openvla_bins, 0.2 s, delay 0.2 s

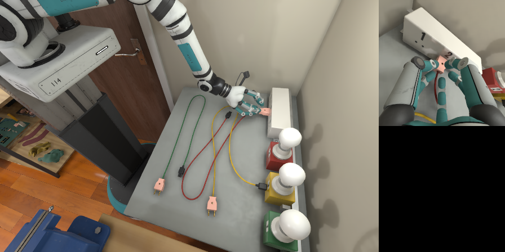R 302 -85 752, 90 42 12, -38 88 -28, 31, tips 0 -24 147, 22 -7 146, 13 19 146, -14 19 146, -22 -7 147. Camera 633, -15 -61 -78

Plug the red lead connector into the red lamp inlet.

128 128 128 128 128 128 87 128 128 128 128 128 128 128 128 128 128 128 128 128 128 128
